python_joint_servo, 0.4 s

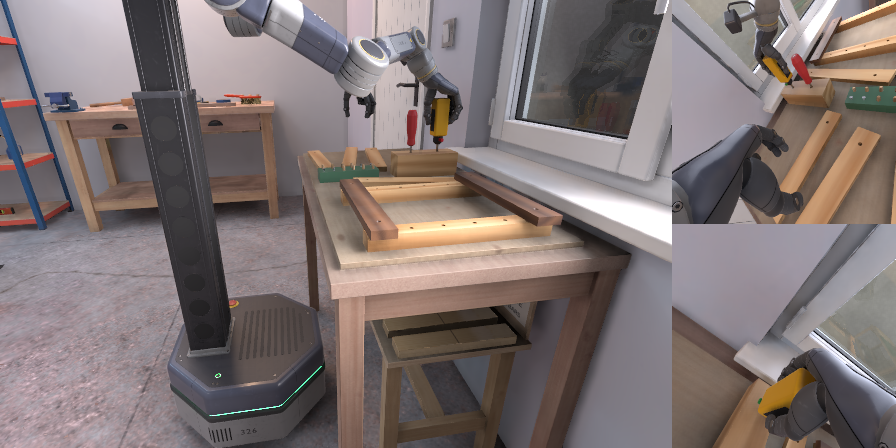R joints 0 62 -58 60 22 -72 50, 644 30 936, 2 4 -100, 100 2 2, 43, tips 15 11 125, 21 68 126, 4 69 125, -13 68 121, -27 67 109. L joints 76 99 -117 108 99 -25 -11, 441 276 938, 0 0 -100, -82 57 0, 60, tips 15 -9 125, 23 -84 126, 6 -84 125, -10 -40 66, -22 -39 59. Torso joints 612. Base. Camera 167 -1022 1065, 13 91 -39, 99 -15 -2
right.servo_j([-0.004, 1.077, -1.018, 1.039, 0.387, -1.250, 0.874])
right.gripper.move(0.043)
right.move_thumb(0.015, 0.011, 0.125)
right.move_index(0.021, 0.068, 0.126)
right.move_middle(0.004, 0.069, 0.125)
right.move_ring(-0.013, 0.068, 0.121)
right.move_little(-0.027, 0.067, 0.109)
left.servo_j([1.322, 1.736, -2.044, 1.885, 1.720, -0.432, -0.194])
left.gripper.move(0.060)
left.move_thumb(0.015, -0.009, 0.125)
left.move_index(0.023, -0.084, 0.126)
left.move_middle(0.006, -0.084, 0.125)
left.move_ring(-0.010, -0.040, 0.066)
left.move_little(-0.022, -0.039, 0.059)
torso.move(0.612)
base.move(0.000, 0.000, 0.000)

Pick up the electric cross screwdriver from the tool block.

right.servo_j([-0.006, 1.084, -1.014, 1.042, 0.391, -1.259, 0.871])
right.gripper.move(0.023)
right.move_thumb(0.016, 0.031, 0.122)
right.move_index(0.020, 0.060, 0.123)
right.move_middle(0.004, 0.065, 0.124)
right.move_ring(-0.013, 0.064, 0.122)
right.move_little(-0.027, 0.065, 0.109)
left.gripper.move(0.061)
left.move_index(0.023, -0.085, 0.126)
left.move_middle(0.006, -0.085, 0.125)
